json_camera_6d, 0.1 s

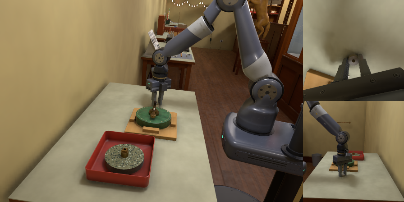R 25 10 1015, -8 90 42, 82 -18 55, 25. Base. Camera 440, 8 -91 -41
{"arm": {"position": [0.025, 0.010, 1.015], "rotation": [-0.569, -0.387, 0.725, 0.818, -0.177, 0.548], "gripper": 0.025}, "base": [0.000, 0.000, 0.000]}

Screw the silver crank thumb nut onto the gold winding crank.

{"arm": {"position": [0.026, 0.005, 1.012], "rotation": [-0.573, -0.386, 0.723, 0.815, -0.179, 0.551], "gripper": 0.000}, "base": [0.000, 0.000, 0.000]}
